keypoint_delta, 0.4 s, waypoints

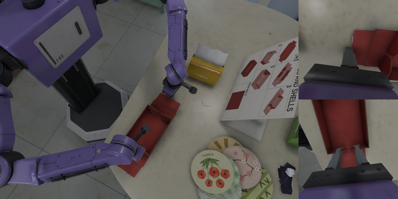R -46 759 137, 15 96 22, 84 -1 -55, 41. L 110 802 390, 1 100 0, -63 0 -78, 0. Base. Camera 814, 1 91 42, 100 -1 0

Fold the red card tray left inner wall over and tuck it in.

R502512499494500503501502499 L464507525566483444566484444 B500500500
